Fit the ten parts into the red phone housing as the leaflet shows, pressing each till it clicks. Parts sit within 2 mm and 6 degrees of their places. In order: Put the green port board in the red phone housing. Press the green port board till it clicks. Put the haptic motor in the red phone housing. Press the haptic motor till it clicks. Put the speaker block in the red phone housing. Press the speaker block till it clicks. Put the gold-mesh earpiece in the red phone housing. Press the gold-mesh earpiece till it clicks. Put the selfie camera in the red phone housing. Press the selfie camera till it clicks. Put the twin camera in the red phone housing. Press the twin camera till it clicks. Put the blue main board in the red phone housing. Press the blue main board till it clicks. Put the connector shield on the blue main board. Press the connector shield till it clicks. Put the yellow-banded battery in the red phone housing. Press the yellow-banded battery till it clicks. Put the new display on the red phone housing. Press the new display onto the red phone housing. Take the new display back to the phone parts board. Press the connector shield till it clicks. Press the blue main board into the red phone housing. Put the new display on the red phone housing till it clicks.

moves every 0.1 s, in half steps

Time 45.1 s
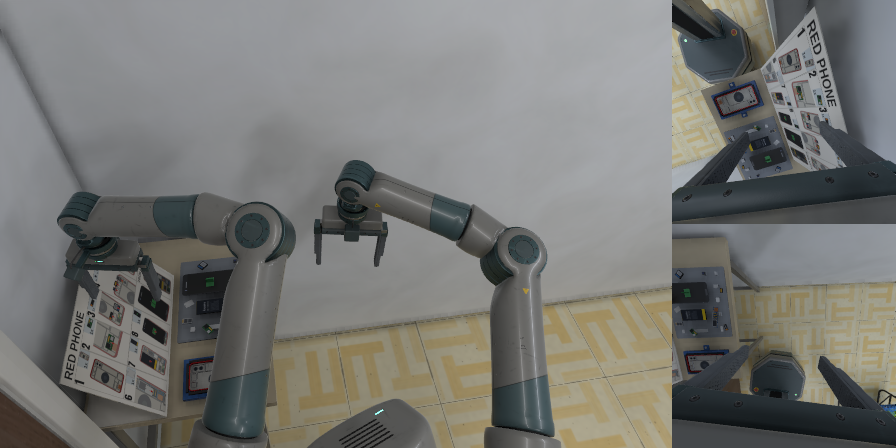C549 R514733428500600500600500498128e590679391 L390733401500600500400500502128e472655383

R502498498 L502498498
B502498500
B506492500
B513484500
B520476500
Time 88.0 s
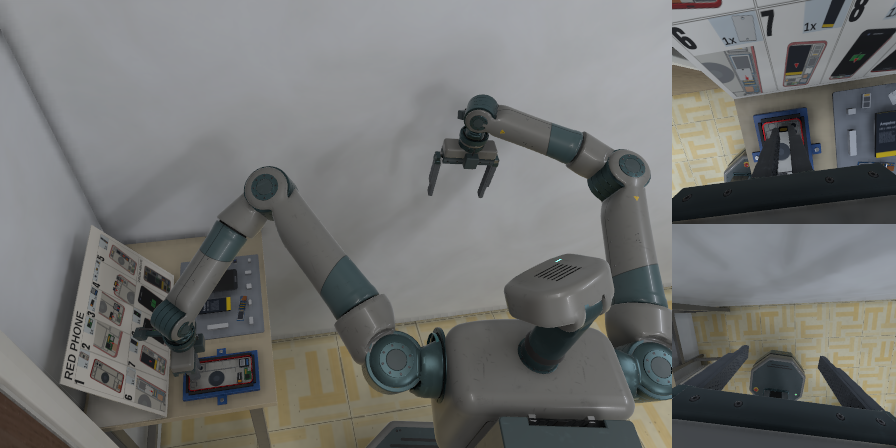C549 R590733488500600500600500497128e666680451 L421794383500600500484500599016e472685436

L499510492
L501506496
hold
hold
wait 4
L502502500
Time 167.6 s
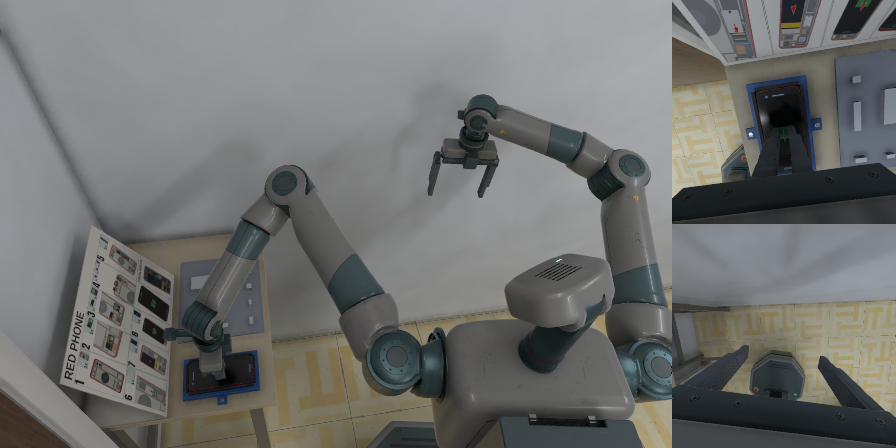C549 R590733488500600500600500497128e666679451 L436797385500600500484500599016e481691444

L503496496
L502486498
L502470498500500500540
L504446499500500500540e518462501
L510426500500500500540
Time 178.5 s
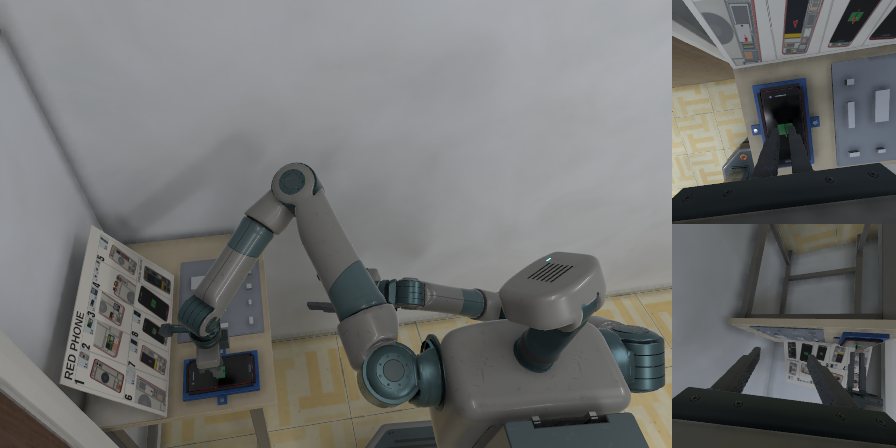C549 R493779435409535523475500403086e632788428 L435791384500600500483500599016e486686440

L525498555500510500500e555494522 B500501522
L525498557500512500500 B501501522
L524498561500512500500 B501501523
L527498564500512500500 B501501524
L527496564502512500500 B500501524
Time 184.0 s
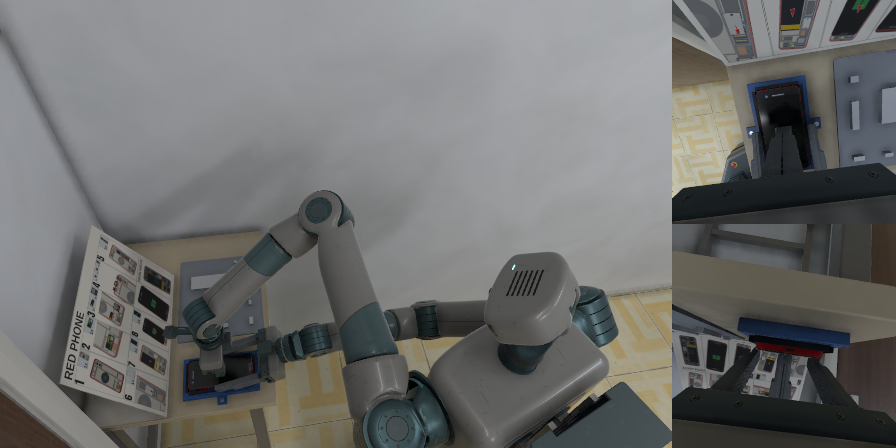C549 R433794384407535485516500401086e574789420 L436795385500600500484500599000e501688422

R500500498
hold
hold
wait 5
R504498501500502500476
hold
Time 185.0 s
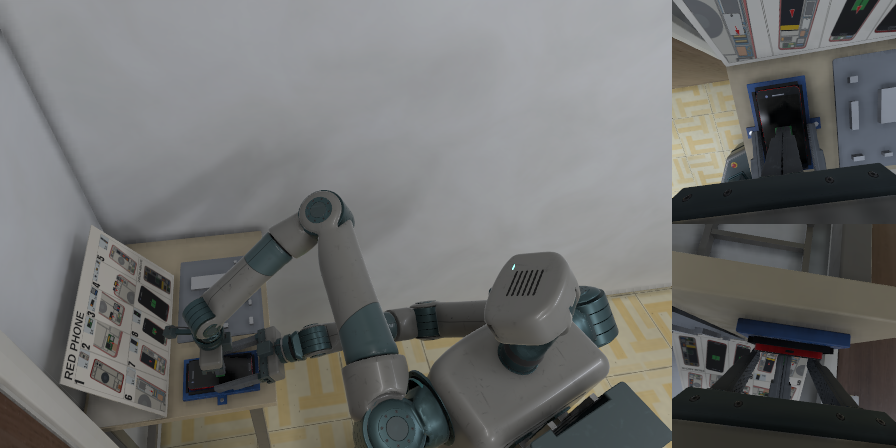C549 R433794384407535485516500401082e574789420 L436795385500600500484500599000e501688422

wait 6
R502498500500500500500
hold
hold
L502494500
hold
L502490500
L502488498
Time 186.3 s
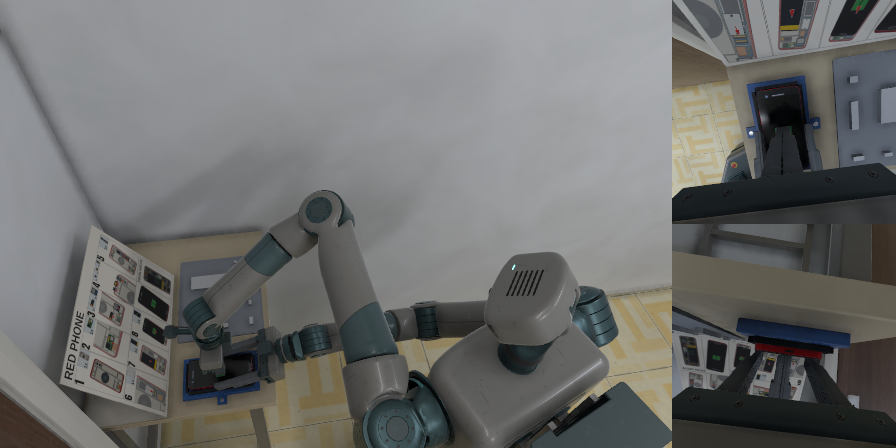C549 R433794384407534485516500401075e574789420 L436795385500600500484500599000e502688422

L502486498
L502484498
L502482498
R502506498500500500500 L502480498
L502478498
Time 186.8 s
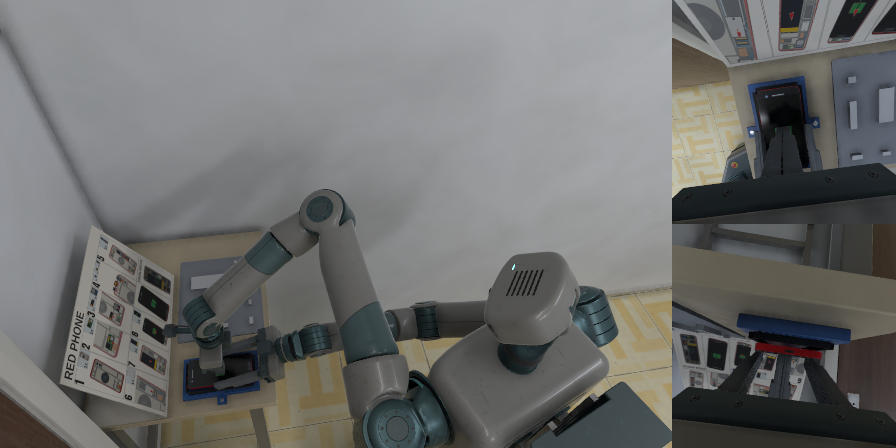C549 R433793384407534485515500401075e574789420 L435794385499600500484500599000e502687422

L502478500
R504512501 L504476501
L504480501
L504488499
L502492500
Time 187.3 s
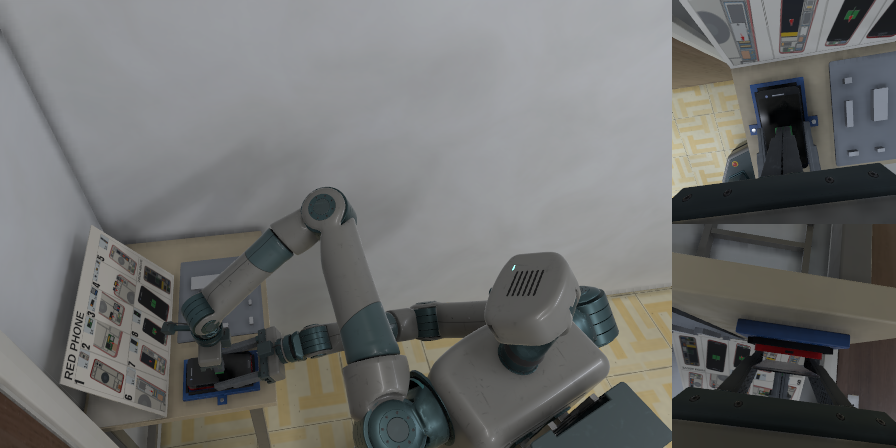C549 R433794384407534485516500401075e575790420 L435791385499600500484500599000e503685422

L502494500
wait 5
R502500500
hold
hold
R502500500500500500513
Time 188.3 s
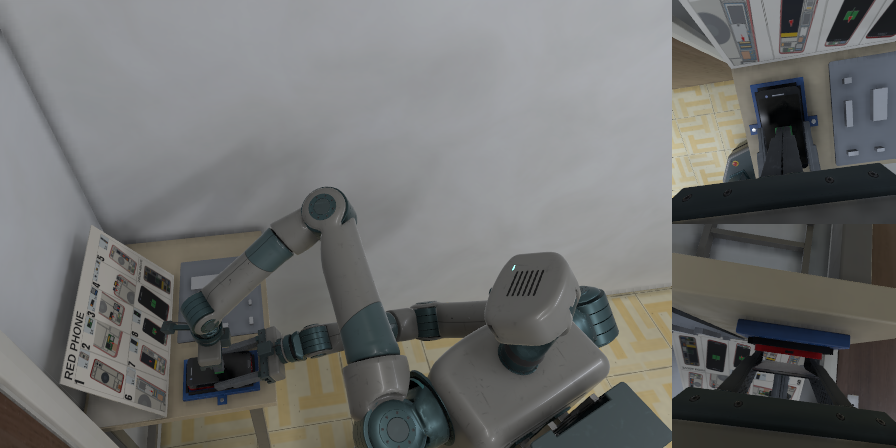C549 R433794384407534485516500401075e575790420 L435790385500600499484500599000e503685422

hold
hold
R502500498
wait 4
R504500499
R510494500
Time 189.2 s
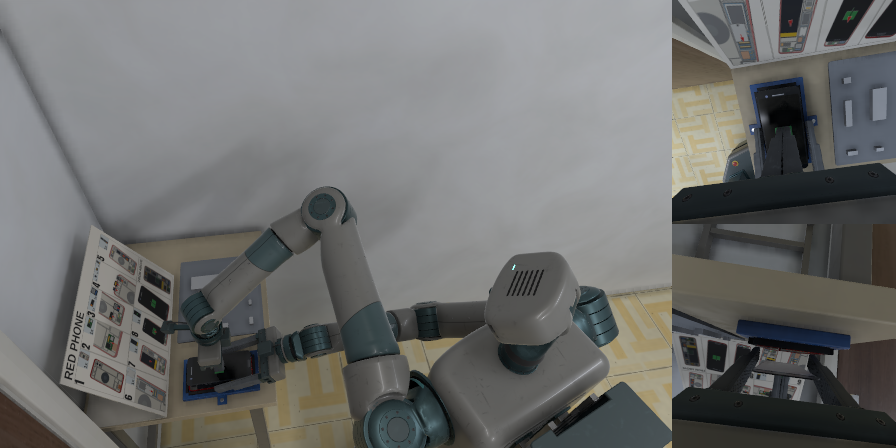C549 R433794385407534485516500401088e575790420 L435790385500600500484500599000e503685422

R522488502
R544472506
R563456509
R581442510500500500500
R593436512
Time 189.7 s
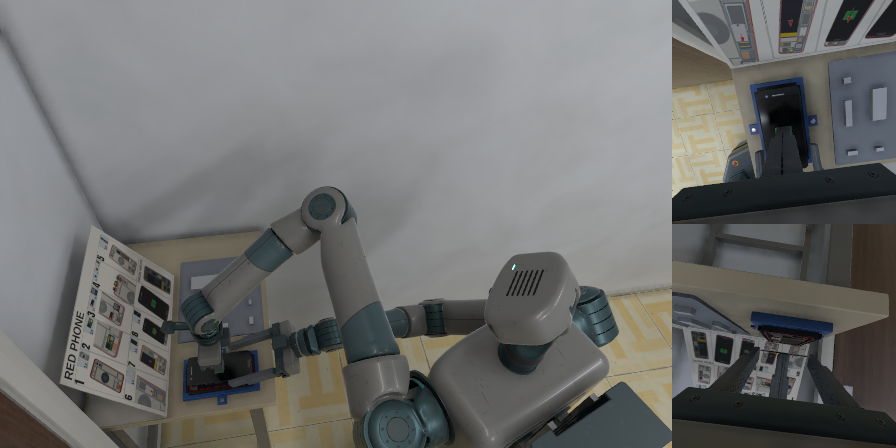C549 R444788386407534485516500401088e581792423 L435790385500600500484500599000e503685422

R601430514
R603430514
R597434513 L501498506
R585440513 L499498518
R565454509 L493498539
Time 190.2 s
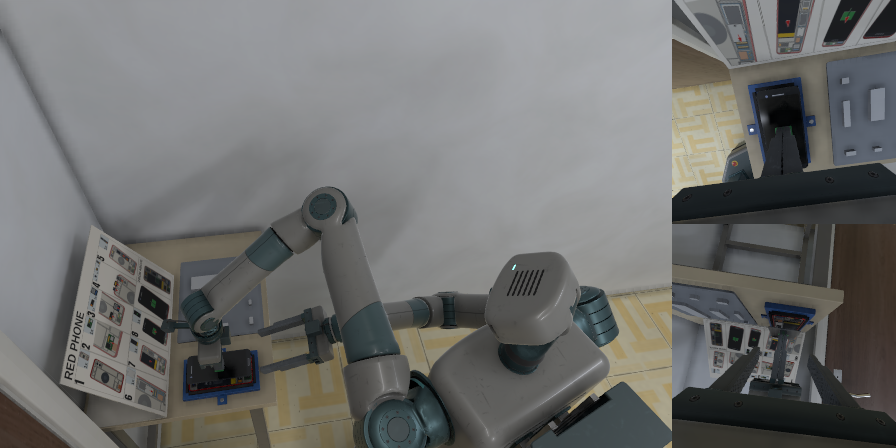C549 R464775389407534485515500401088e591794431 L435790387500600500484500599000e503685422

R544468506e518492525 L487498561
R524480502 L479496584
L476496603e515514507
L471498619e507518505
L472502627
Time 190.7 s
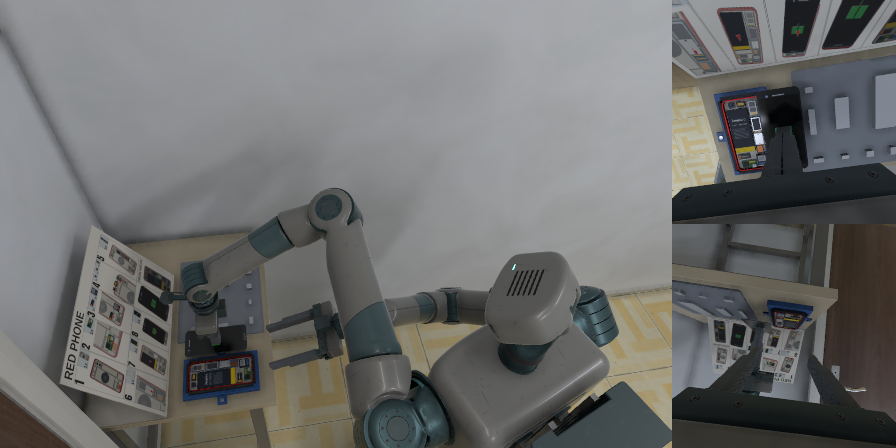C549 R468772390407534485516500401088e594793434 L430790406500600499484501599000e506688423

L471506631
L469508631
L469510633
L469514631
L471514629
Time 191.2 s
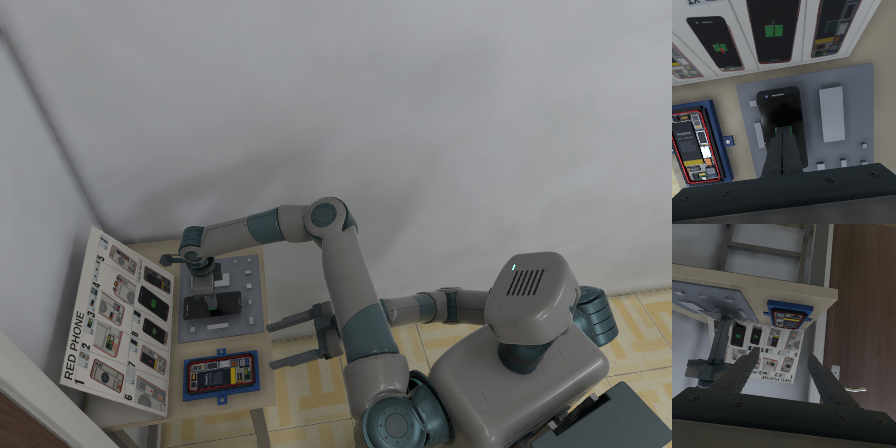C549 R468772390407534485516500401088e594793434 L423793434500600499484501599000e504696424

L472514623
L475514607
L479512588
L485510562
L491506541
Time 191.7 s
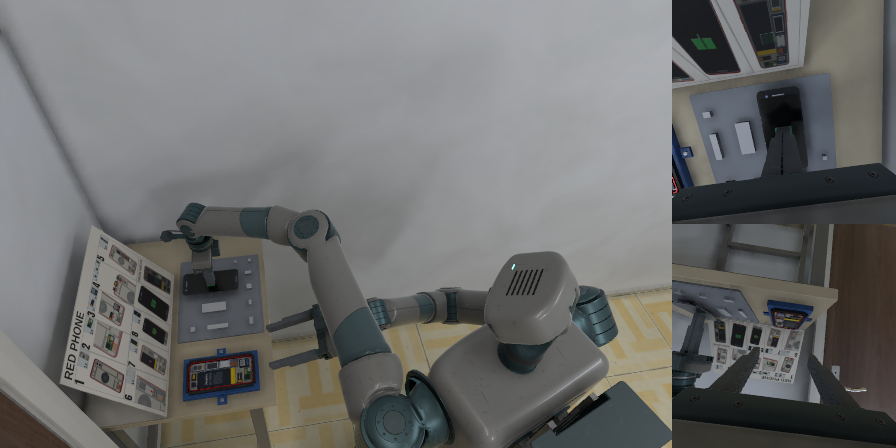C549 R467772390407534485516500401088e594793434 L418796454500600499484501599000e495705423

L496506522
L498506510
L500508502
L502508500
L502506498
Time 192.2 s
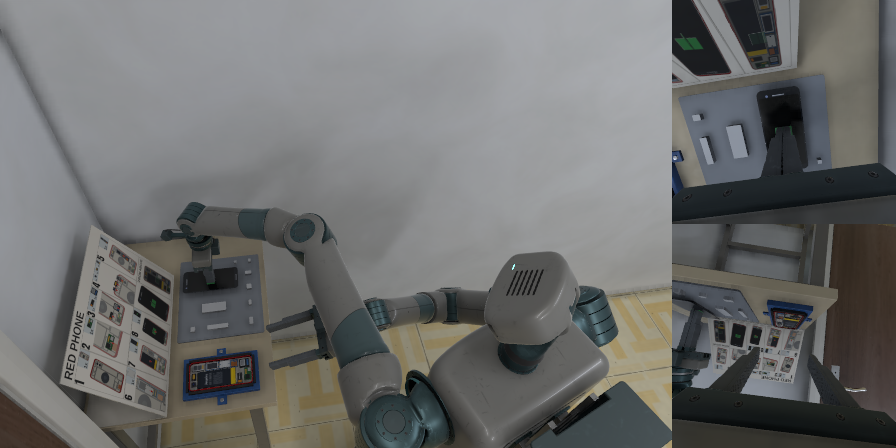C549 R468772390407534485516500401088e594793434 L418798456500600500484500599000e493707422

hold
hold
L502498498500500500516
hold
hold
hold
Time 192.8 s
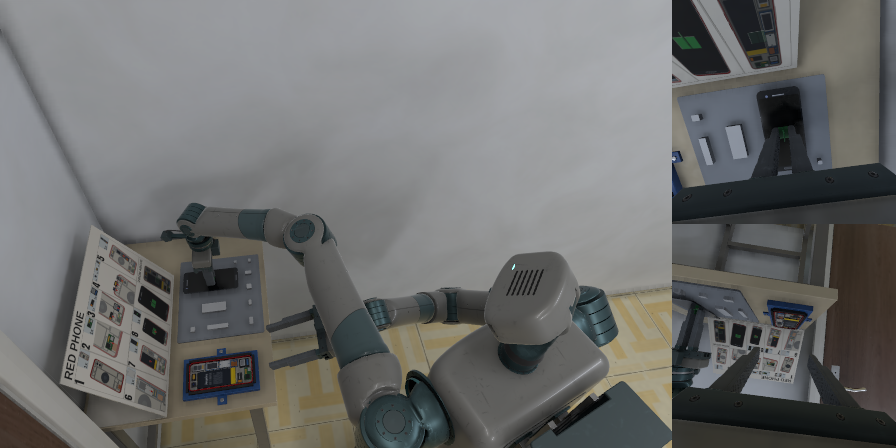C549 R468772390407534485516500401088e594793434 L418799456500600500484500599016e493707422

hold
L502490498
L502482498
L502470498
L502466498
L502472498
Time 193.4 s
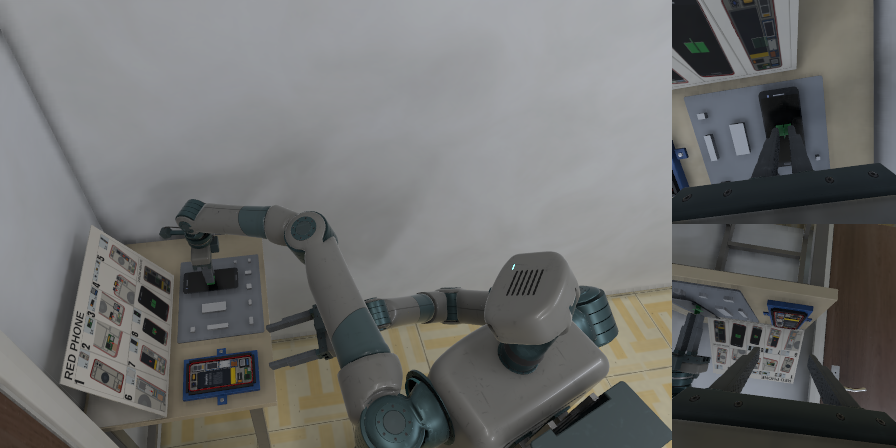C549 R468772390407534485516500401088e594793434 L418794456500600500484500599016e493705422

hold
hold
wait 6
L503494496
L503490492500500500484
L510486479e508484501
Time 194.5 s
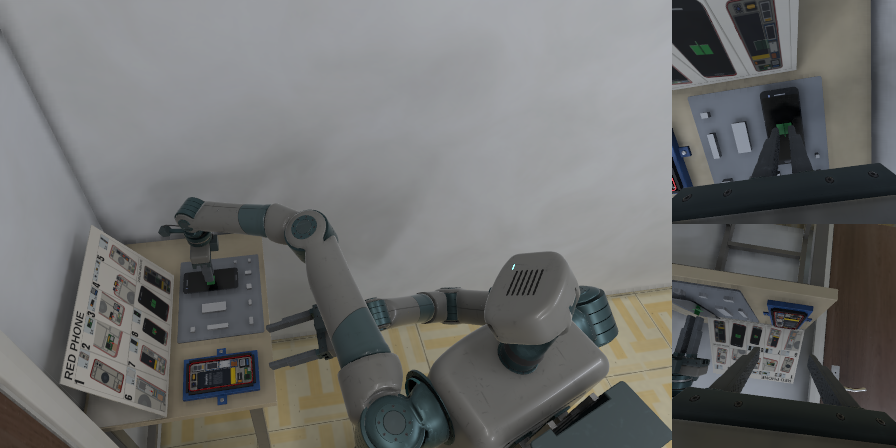C549 R467772390407534485516500401088e594793434 L418793456500600500484500599015e494704422

L519486461
L533488429
L544490398
L555494372
L564496353
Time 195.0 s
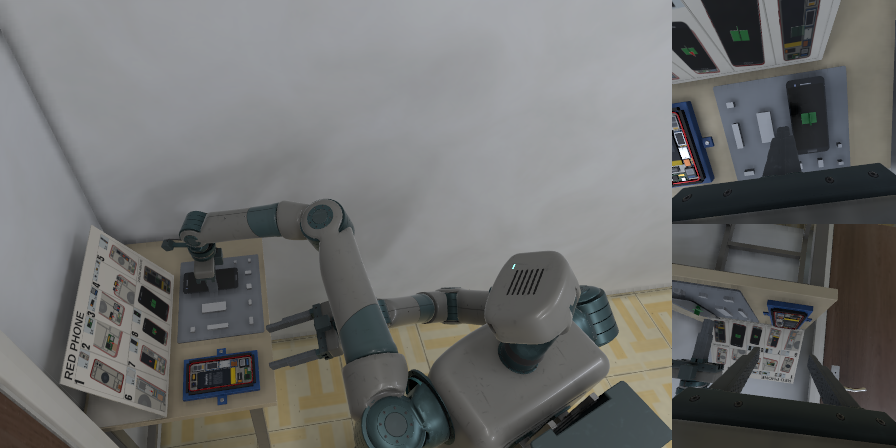C549 R468772390407534485516500401088e594793434 L424791441500600501484499599000e504696424

L568496341e556456504
L569496337
L569498339e522442492
R502498498 L568500345e508444489
L560504364e498456489
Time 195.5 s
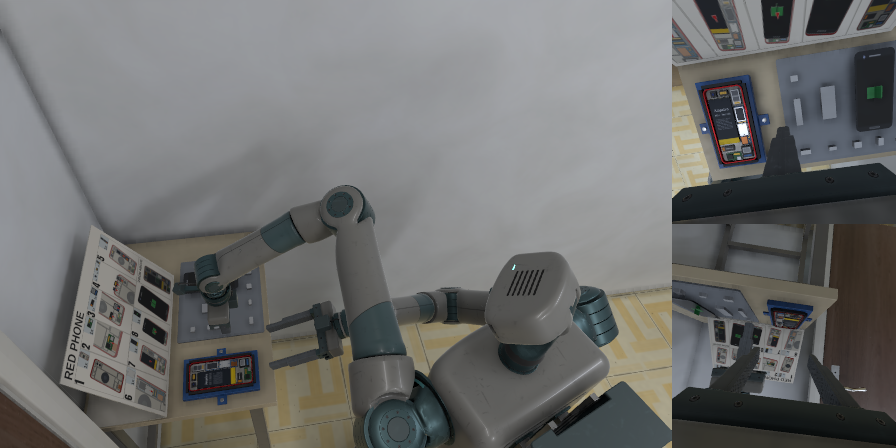C549 R468771390407534485516500401088e594793434 L437791408499600501484499599000e512685424

L550508387e491478492
L534514423
L520516453
L510516477
L506512489
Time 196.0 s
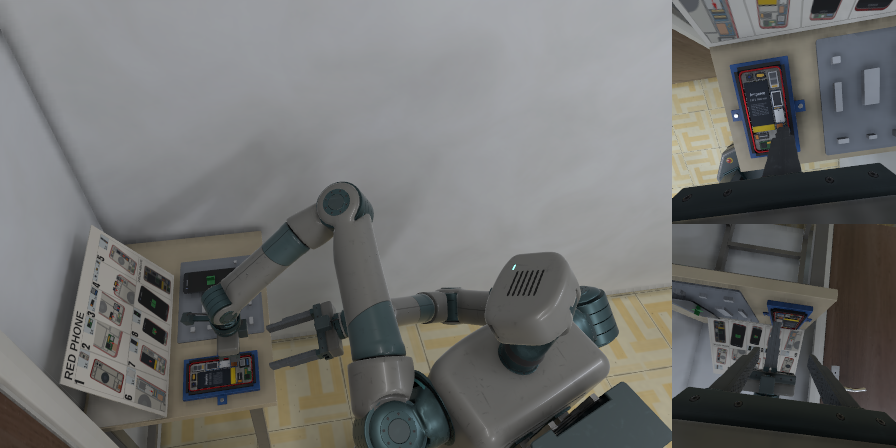C549 R468772390407534485516500401088e594793434 L444794392500600500484500599000e511683423

hold
hold
hold
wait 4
L492500497
L483502495
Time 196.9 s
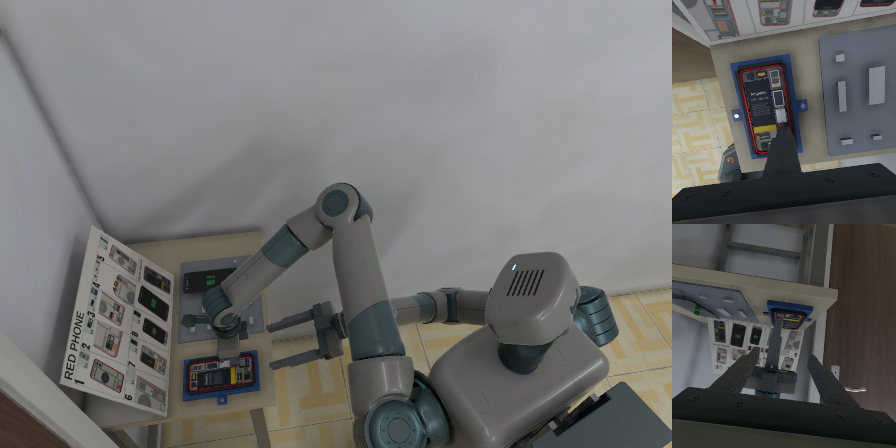C549 R468772390407534485516500401088e594793434 L444795392500600500484500599000e510683423

L471504491
L465504492
L469504493
L479504494
L489506496
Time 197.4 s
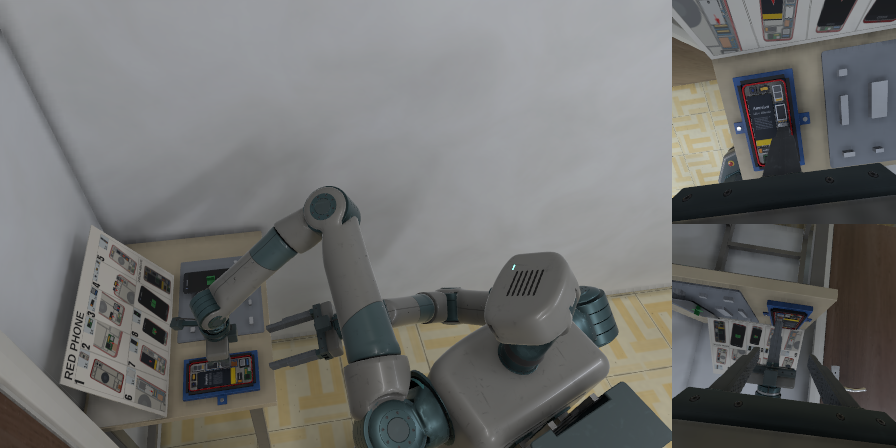C549 R468772390407534485516500401088e594793434 L438796391500600500484500599000e504685422

L496506497
L500508500
L502510500
hold
L502508500
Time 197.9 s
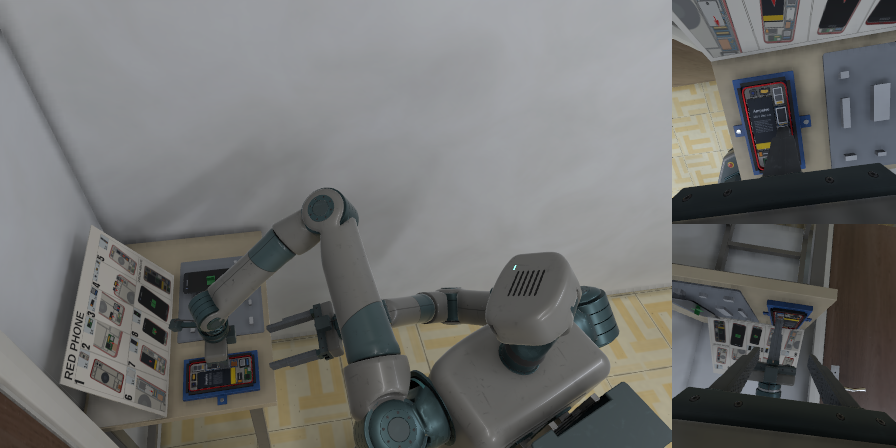C549 R468772390407534485516500401088e594793434 L437798390500600500484500599000e503686422

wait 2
L502508502
hold
L502512502
L502514500
L502518500
L502522500
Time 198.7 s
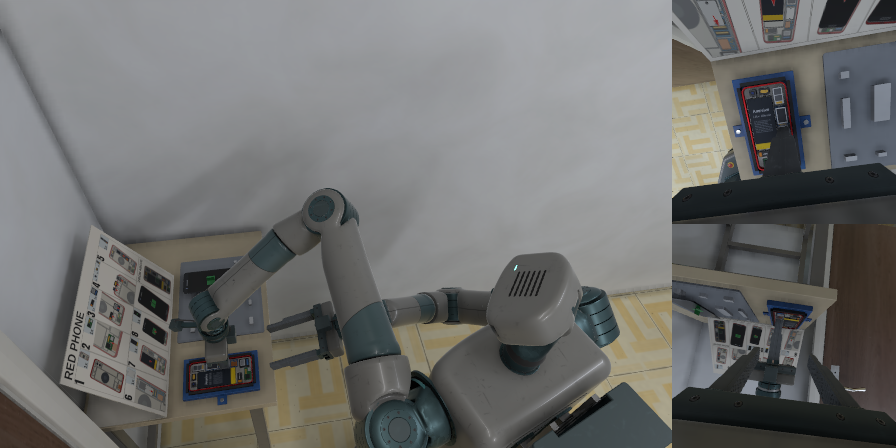C549 R468772390407534485516500401088e594793434 L437798390500600499484500599000e503687422

L502524500
L502526500
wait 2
L502512500
L502498500
L502488500
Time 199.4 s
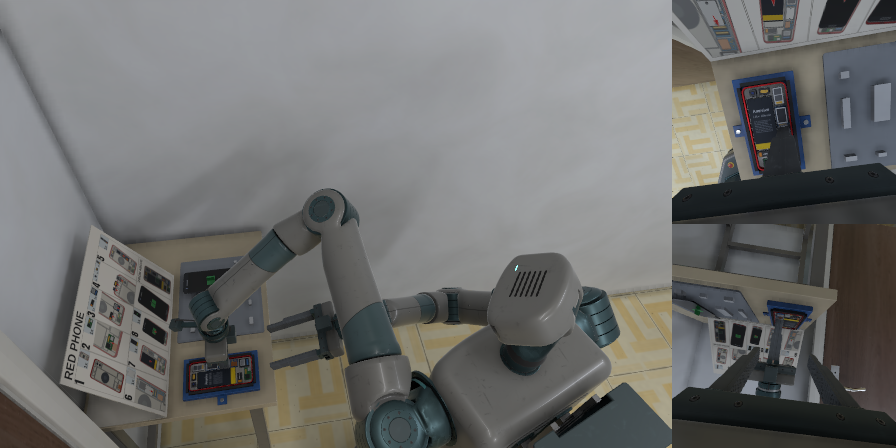C549 R468772390407534485516500401088e594793434 L437798390500600499484501599000e503687422

L501480504502500500516
L497468518e509480497
L491462537e513478498
L481470572e516494503
L472480601e515510507
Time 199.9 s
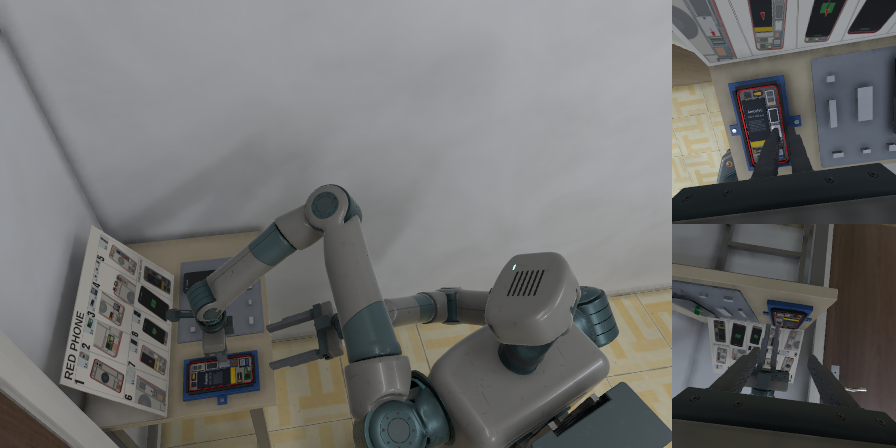C549 R468771390407534485516500401088e594793434 L435793396500600500484500599016e505683422

L463490630e507524507
L458494649e497534508
L456498659e485540505
L455498663
L454498660
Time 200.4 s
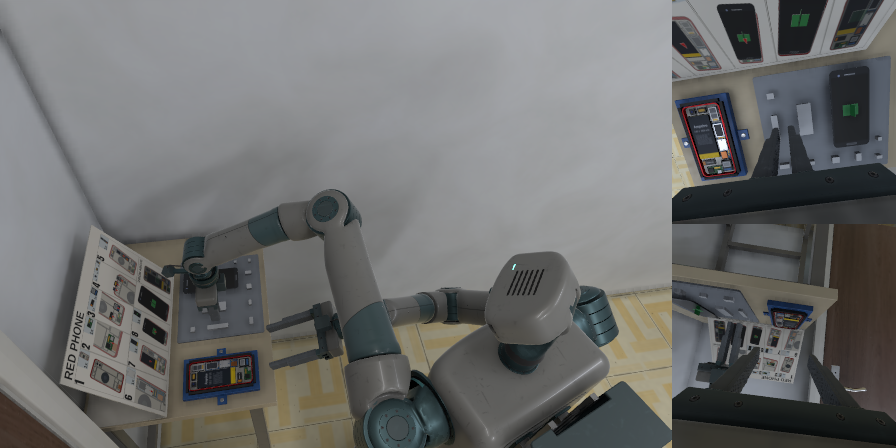C549 R468772390407534485516500401088e594793434 L426792427500600499484501599016e504690424

L457498655
L462500634
L469502608
L481506574
L488506545
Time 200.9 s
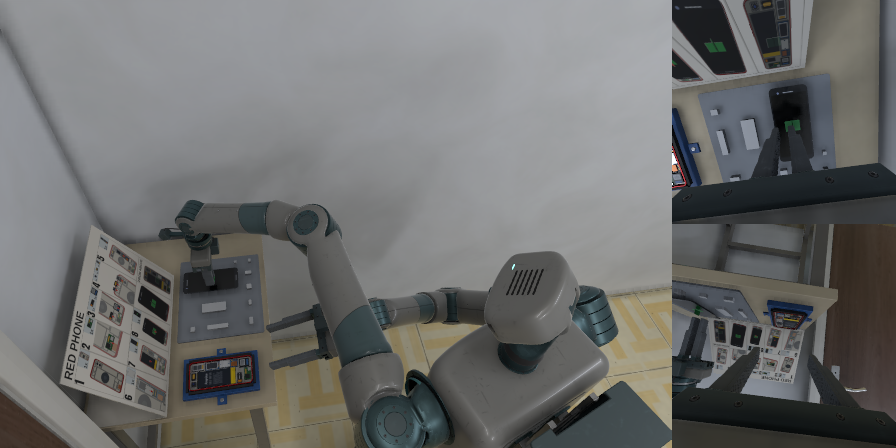C549 R468772390407534485516500401088e594793434 L418792453500600499484501599016e494700422

L496506522
hold
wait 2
L502498498
hold
hold
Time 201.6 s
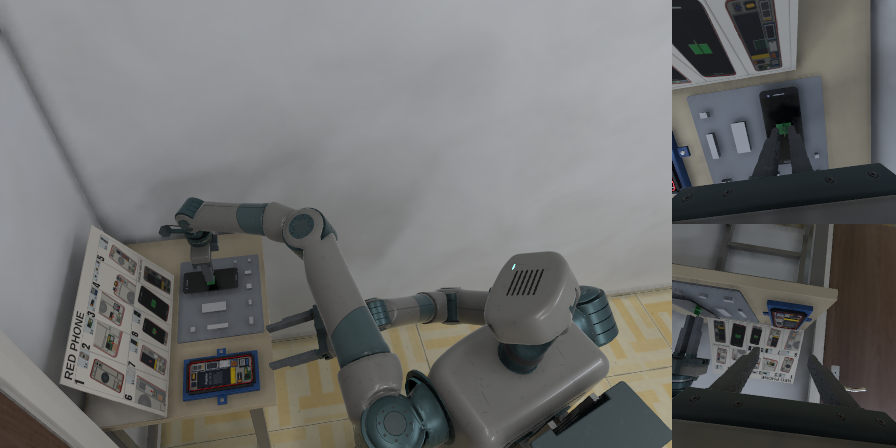C549 R468772390407534485516500401088e594793434 L418793456500600500484500599016e493702422

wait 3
L502508498
L502520498
L502526498
L500524498
L502516498
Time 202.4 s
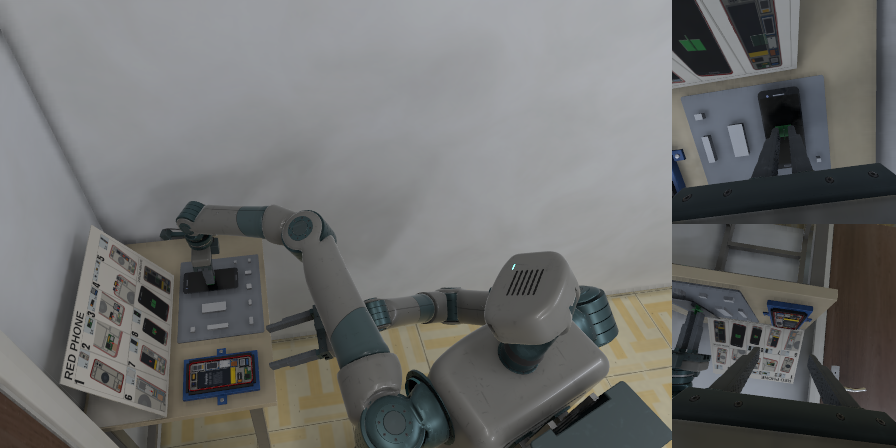C549 R468772390407534485516500401088e594793434 L418797456500600500484500599016e492704422

L502510498
hold
L502500500500500500484
hold
hold
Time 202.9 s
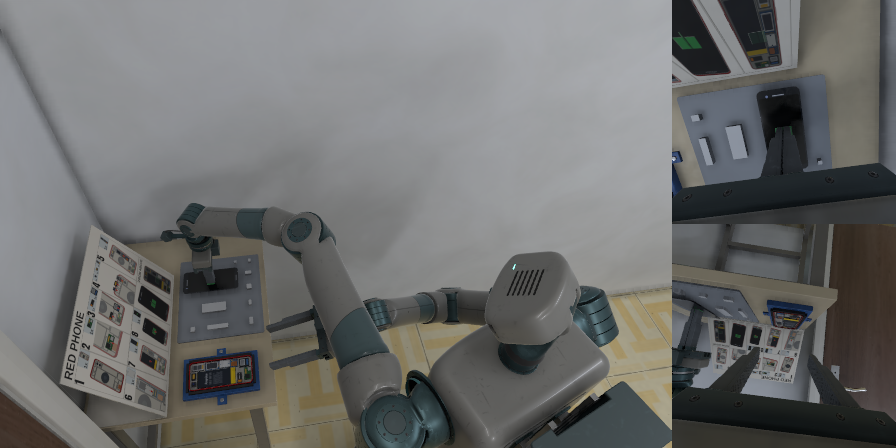C549 R468772390407534485516500401088e594793434 L418799456500600500484500599000e492705422

hold
L502498498
L502490498
L503478494
L507464481
L511456461
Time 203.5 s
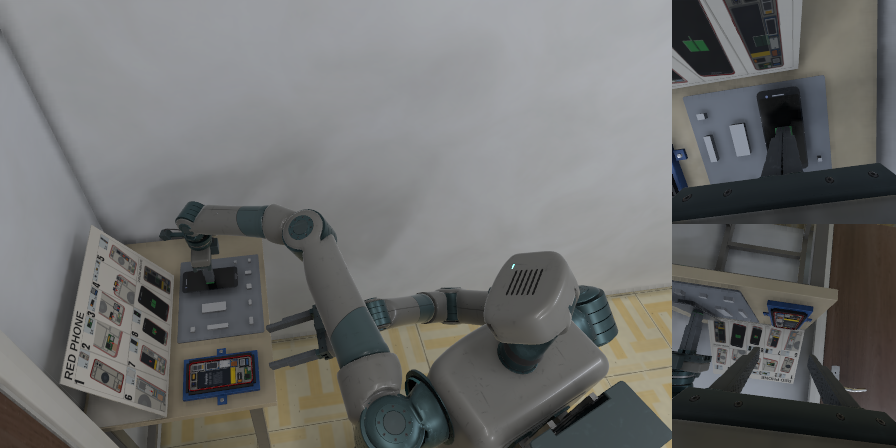C549 R468772390407534485516500401088e594793434 L418795455500600500484500599000e493703422

L520464432
L524476407e537454507
L531488382e540452505
L536492364
L540496353
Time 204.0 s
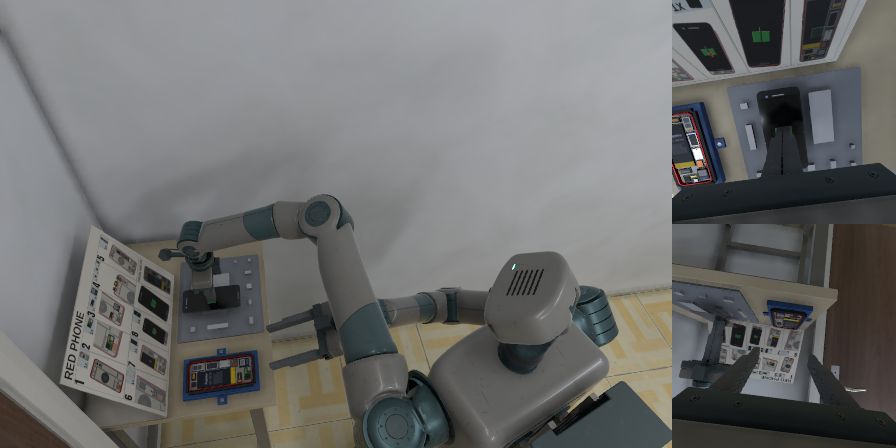C549 R468772390407534485516500401088e594793434 L423792433500600501484499599000e501693423

L541496349
L541498349
L540498351e499466492
L538498352
L537498358
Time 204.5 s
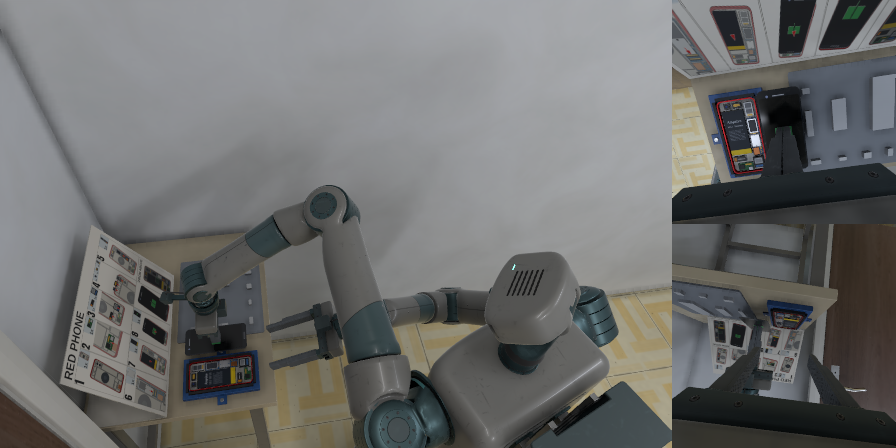C549 R468772390407534485516500401088e594793434 L431792402500600501484499599000e504684422

L534502374
L528506397
L519512428
L512514455
L508512477
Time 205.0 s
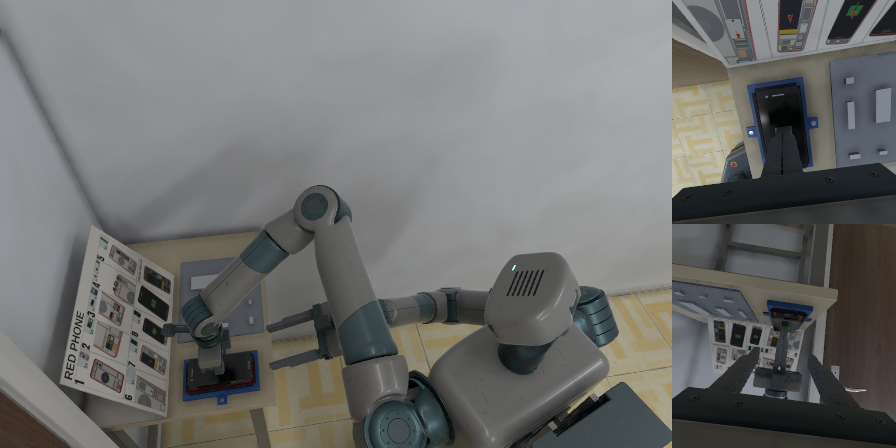C549 R468772390407534485516500401088e594793434 L435794385500600500484500599000e499682420

L504508490
hold
L502500498
hold
hold
L502498500
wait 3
L504500499
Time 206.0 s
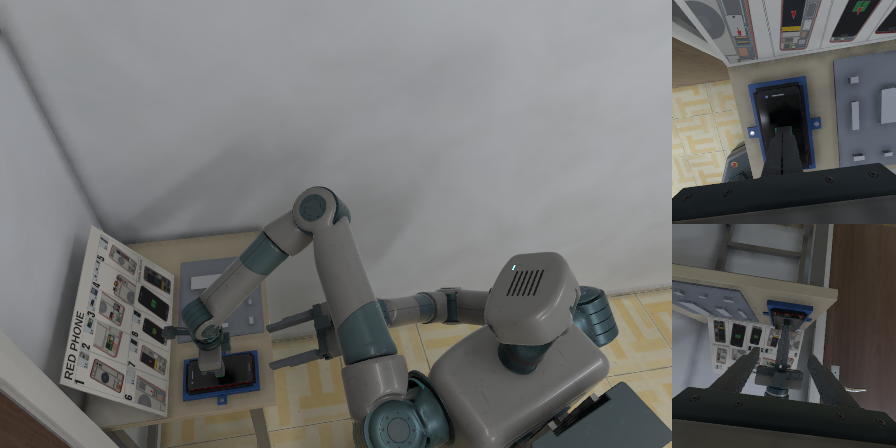C549 R468772390407534485516500401088e594793434 L435795384500600500484500599000e499683420

L504504499
L504506499
L504504501
L502502500
hold
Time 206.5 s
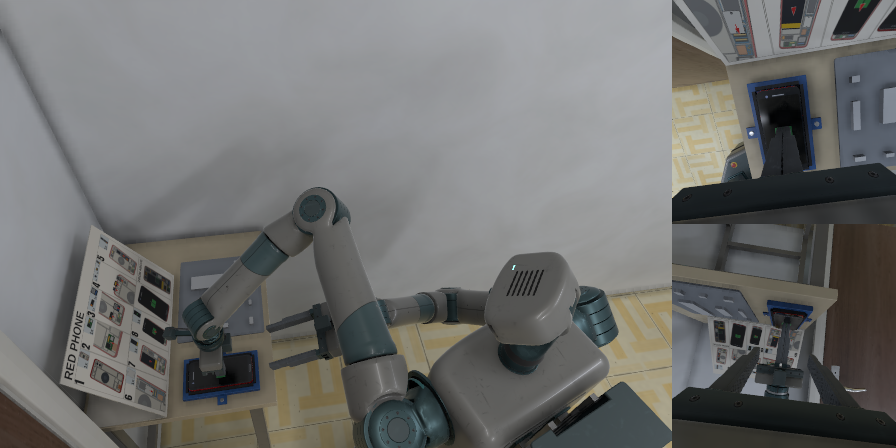C549 R468772390407534485516500401088e594793434 L436796385500600500484500599000e499684421

L502502498
L502506498
L502512498
L502518498e492512501
L502526498e488516500
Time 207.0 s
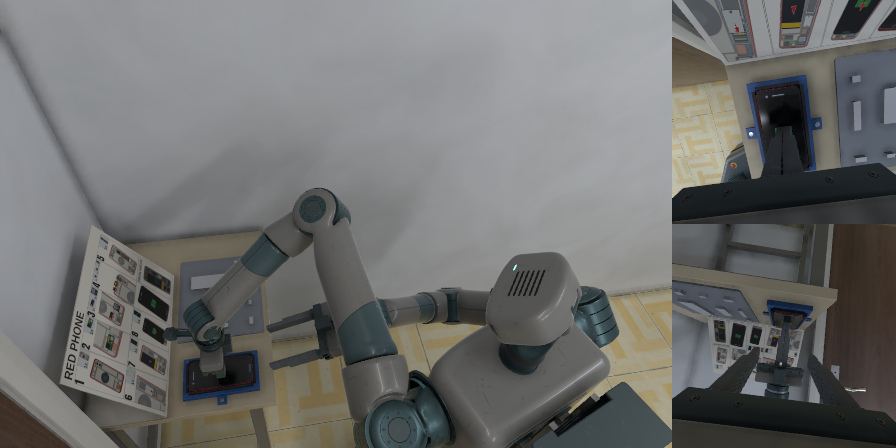C549 R468771390407534485516500401088e594793434 L436797385500600500484500599000e498685421

L502532498
hold
hold
hold
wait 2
L502514498
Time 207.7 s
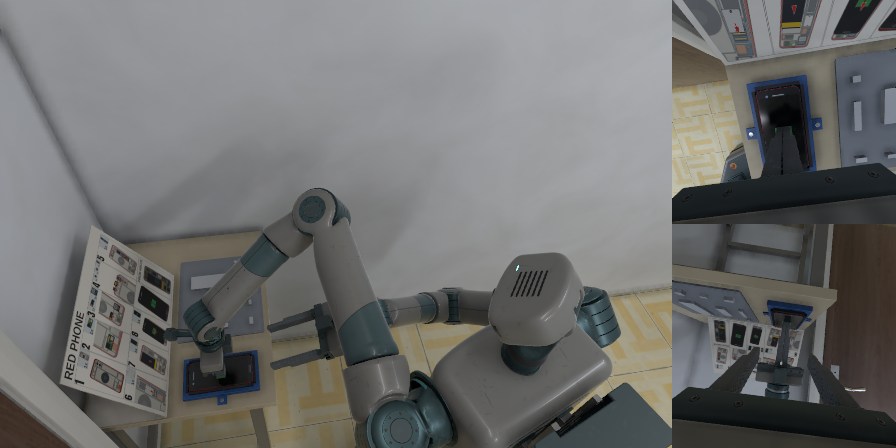C549 R468772390407534485516500401088e594793434 L436797384499600500484500599000e498684420

L502502498
L502498498
L502498498500500500516
hold
hold
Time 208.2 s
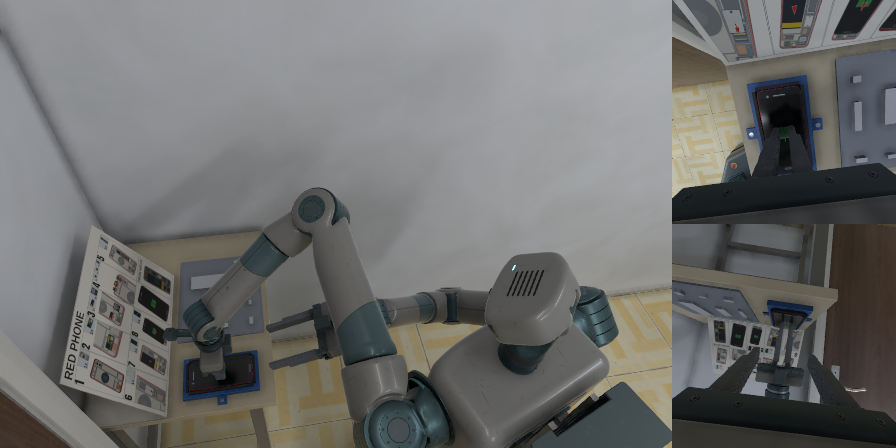C549 R468772390407534485516500401088e594793434 L436797384500600500484500599016e498684420

hold
L504496501
L504486501
L502474498
L502476498e492462486
Le478446476
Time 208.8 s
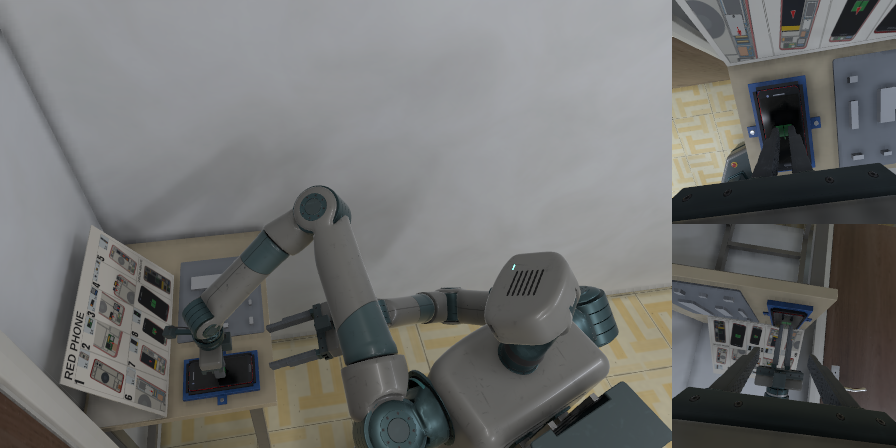C549 R468772390407534485516500401088e594793434 L436794384500600500484500599016e499681420

L502494498e467436468
Le464438463
L502492500500500500540e466438462
L504466501500500500540e489440470
L508438501500500500540e516442478
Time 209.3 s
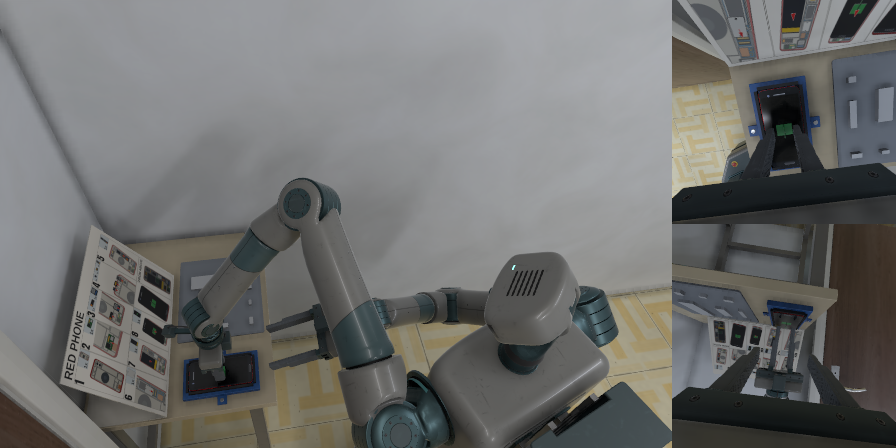C549 R467772390407534485516500401088e594793434 L436793385500600500484500599049e493668412

L516414501500500500540
L526406503500500500540
L534410504500500500513e561442486
L538420505e558444484
L536438504e551456487
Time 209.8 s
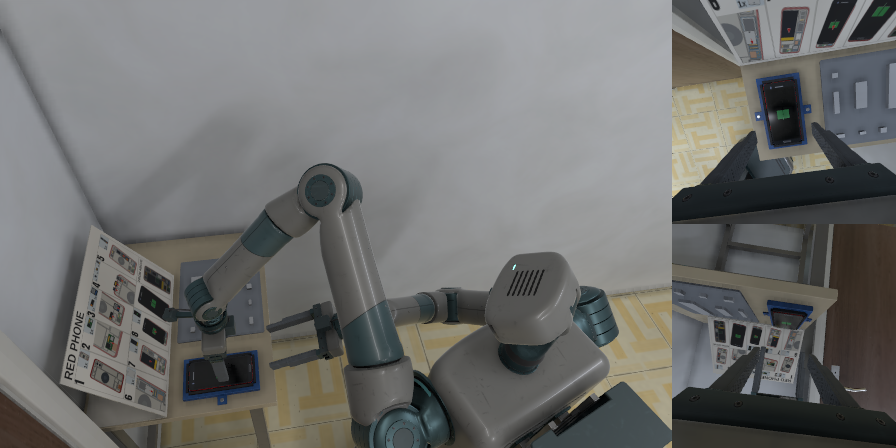C549 R468772390407534485516500401088e594793434 L441775385500600500484500599100e503654409

L532456504
L522476502
hold
hold
hold
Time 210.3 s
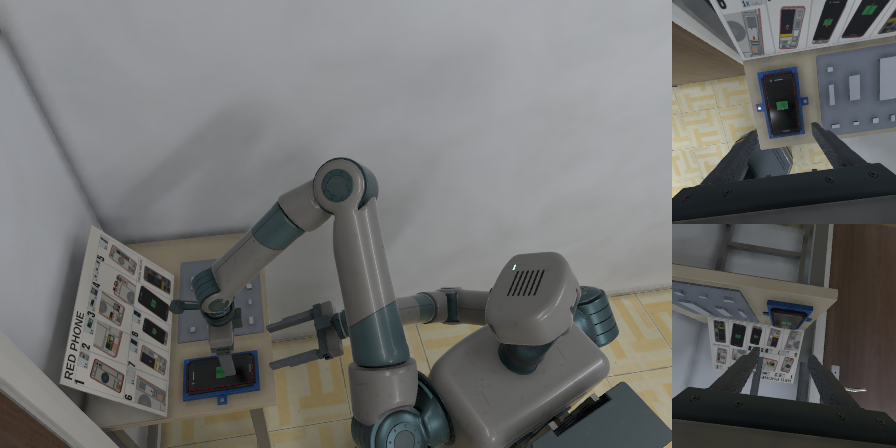C549 R468772390407534485516500401088e594793434 L444769386500600500484500599100e509651408

hold
L502498498
hold
hold
hold
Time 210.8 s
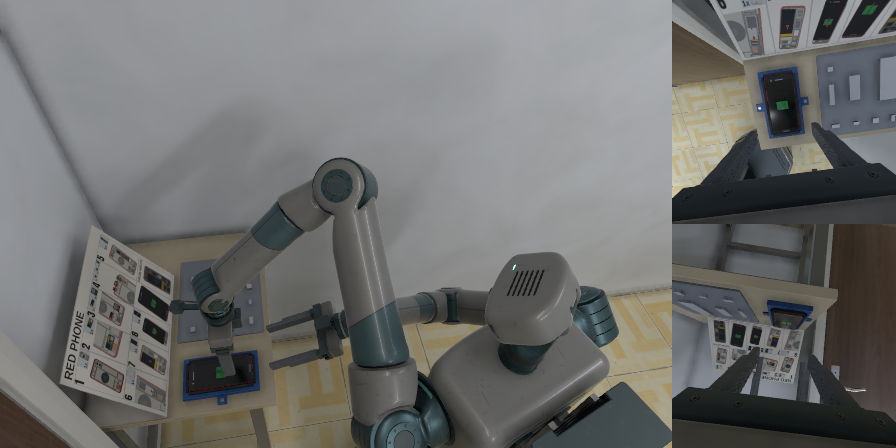C549 R468772390407534485516500401088e594793434 L444769386500600500484500599100e509651408

hold
hold
hold
hold
hold
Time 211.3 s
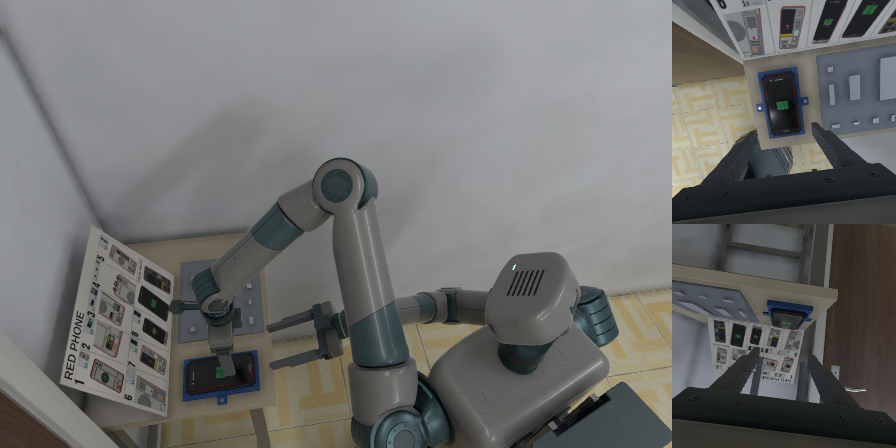C549 R468772390407534485516500401088e594793434 L444769386500600500484500599100e509651408

done
